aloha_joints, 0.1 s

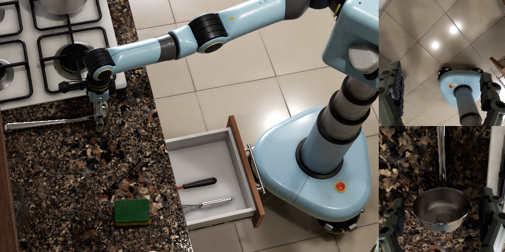R joints 74 36 28 12 -96 -165, 593 -631 476, 10 -4 -99, -74 -67 -5, 102. L joints 52 0 66 0 -115 0, 615 241 400, 0 0 -100, 0 -100 0, 104. Torso joints 402. Camera 1255 -41 2103, -42 -18 -89, -51 86 6
[0.912, 0.000, 1.147, 0.000, -2.003, 0.000, 1.00, 1.299, 0.637, 0.482, 0.217, -1.669, -2.873, 0.98, 0.402]

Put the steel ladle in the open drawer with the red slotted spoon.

[0.912, 0.000, 1.147, 0.000, -2.002, 0.000, 1.00, 1.297, 0.631, 0.437, 0.214, -1.618, -2.877, 0.98, 0.402]
